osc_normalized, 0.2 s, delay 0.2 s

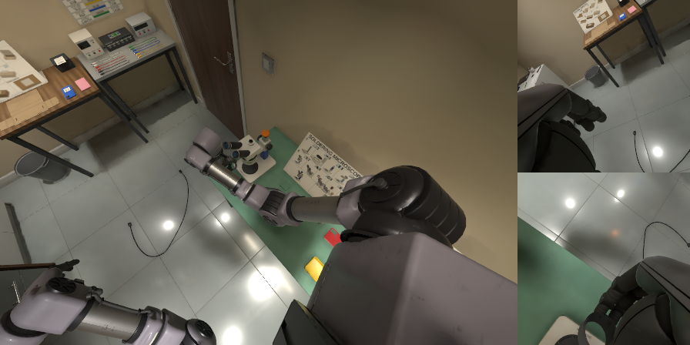R 488 -288 339, -21 -62 -76, 22 72 -66, 31, tips 15 24 124, 23 71 125, 5 70 125, -12 66 121, -32 66 110. L 565 262 487, 0 0 -100, -100 0 0, 96, tips 15 12 123, 26 -105 124, 5 -106 125, -16 -106 122, -40 -102 103. Base. Head -57 66. Camera 192 -51 1057, 22 -35 -91, -84 -54 0

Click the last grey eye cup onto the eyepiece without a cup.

[0.032, -0.098, -0.030, -0.018, 0.001, 0.000, 0.65, 0.000, 0.000, 0.000, 0.000, 0.000, 0.000, 0.000, 0.000, 0.000, 0.000, 0.000, 0.000, 0.000, 0.000, 0.000, 0.000, 0.000, 0.000, 0.000, 0.000, 0.000, -1.00, 0.000, 0.000, 0.000, 0.000, 0.000, 0.000, 0.000, 0.000, 0.000, 0.000, 0.000, 0.000, 0.000, 0.000, 0.000, 0.000, 0.000, 0.000, 0.000, 0.000]
